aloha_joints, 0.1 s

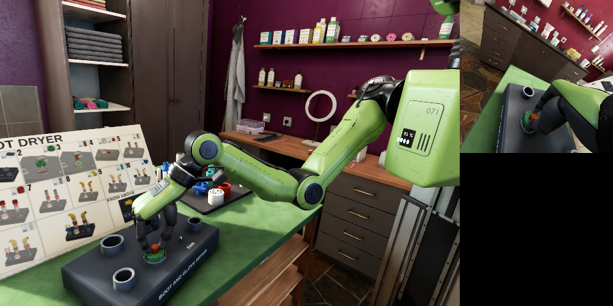R joints 42 -11 78 -83 -13, 674 -43 93, 2 1 -100, 95 30 2, 4, tips 17 33 124, 16 59 126, 7 45 63, -10 43 56. Torso joints 695. Base. Camera 658 403 431, -26 -92 -30, -96 25 7
[0.735, -0.187, 1.353, -1.444, -0.221, 0.04, 0.017, 0.033, 0.124, 0.016, 0.059, 0.126, 0.007, 0.045, 0.063, -0.010, 0.043, 0.056, 0.695, 0.000, 0.000, 0.000]

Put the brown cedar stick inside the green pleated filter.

[0.734, -0.187, 1.347, -1.441, -0.221, 0.01, 0.017, 0.034, 0.124, 0.016, 0.059, 0.125, 0.007, 0.045, 0.063, -0.010, 0.043, 0.056, 0.695, 0.000, 0.000, 0.000]
